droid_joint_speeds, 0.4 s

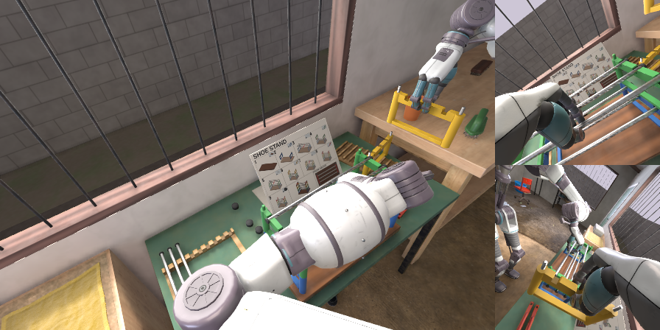R joints 64 65 -34 103 113 -92 -54, 569 -352 447, -1 3 -100, -1 100 3, 12, tips 21 41 153, 34 74 155, 9 74 154. L joints 79 36 -86 134 30 -98 92, 510 0 266, 4 -1 -100, -100 -1 -4, 8, tips 21 -43 153, 34 -71 155, 9 -72 154. Torso joints 542. Base. Camera 211 444 918, 68 -30 -67, -51 -85 -13

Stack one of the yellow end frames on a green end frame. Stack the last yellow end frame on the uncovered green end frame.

[0.00, 0.00, 0.00, 0.00, 0.00, 0.00, 0.00, 1.00, 0.000, 0.000, 0.000, 0.000, 0.000, 0.000, 0.000, 0.000, 0.000, -0.01, 0.00, -0.01, 0.00, -0.01, 0.01, 0.00, 0.90, -0.002, 0.020, 0.004, 0.002, -0.014, 0.004, 0.000, -0.011, 0.004, 0.000, 0.000, 0.000, 0.000]
